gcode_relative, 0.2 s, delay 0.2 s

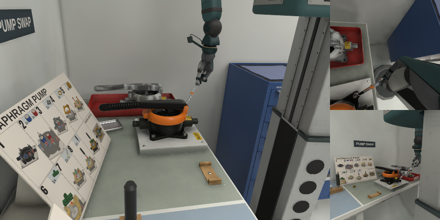R 279 -207 186, 41 44 -80, -51 -62 -60, 0, tips 15 44 122, 17 52 124, 7 45 63. Base. Camera 455 800 478, -3 -92 -39, -100 2 4

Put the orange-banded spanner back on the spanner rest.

G91 G1 X12.5 Y-13.6 Z15.7 A0.0 B0.4 C7.2 S0.0
